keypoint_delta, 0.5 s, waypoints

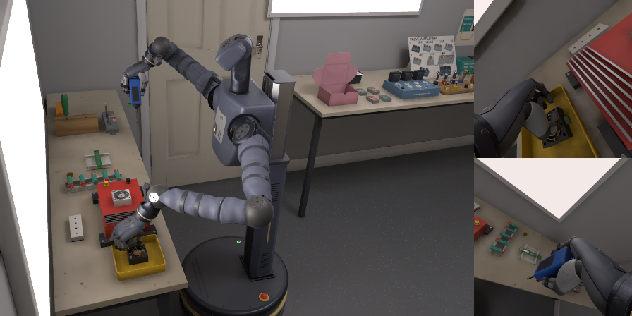R -366 718 1693, -5 100 1, -98 -4 -20, 35, tips 16 17 124, 21 67 126, 4 67 126, -12 54 120, -28 60 109. L -285 1008 1098, 0 100 0, 93 0 37, 9, tips 18 -30 106, 18 -64 108, 7 -43 74, -9 -40 66, -21 -39 60. Camera 1041, 4 51 86, 100 -7 0

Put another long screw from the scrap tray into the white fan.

R500499500485499497515500503t502541486i499474490m501483493r501499500 L501502501495499497504499500t500496500i500505500m500500500r500500499l500500500
